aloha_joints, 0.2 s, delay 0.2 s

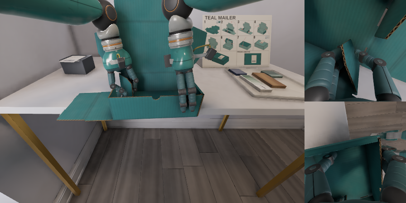R joints 89 31 -81 69 87 -91 -119, 506 -99 44, -13 -18 -97, -99 9 12, 90, tips 0 -55 146, 12 53 146, -12 52 147. L joints 84 29 -72 49 92 -78 -34, 583 95 20, -7 -16 -98, -38 92 -13, 0, tips 0 5 144, 12 -14 148, -12 -6 146. Torso joints 472. Base. Head 0 34. Camera 194 1 242, 83 0 -56, 0 -100 0
[1.461, 0.507, -1.255, 0.853, 1.606, -1.354, -0.588, 0.00, 0.000, 0.005, 0.144, 0.012, -0.014, 0.148, -0.012, -0.006, 0.146, 1.556, 0.541, -1.415, 1.207, 1.527, -1.583, -2.076, 0.72, 0.000, -0.055, 0.146, 0.012, 0.053, 0.146, -0.012, 0.052, 0.147, 0.472, 0.000, 0.000, 0.000, -0.001, 0.599]

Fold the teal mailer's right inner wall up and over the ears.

[1.451, 0.472, -1.265, 0.778, 1.605, -1.359, -0.626, 0.00, 0.000, -0.009, 0.137, 0.012, 0.004, 0.141, -0.012, 0.008, 0.140, 1.559, 0.552, -1.416, 1.200, 1.524, -1.596, -2.056, 0.70, 0.000, -0.052, 0.146, 0.012, 0.053, 0.146, -0.012, 0.053, 0.147, 0.471, 0.000, 0.000, 0.000, 0.000, 0.599]
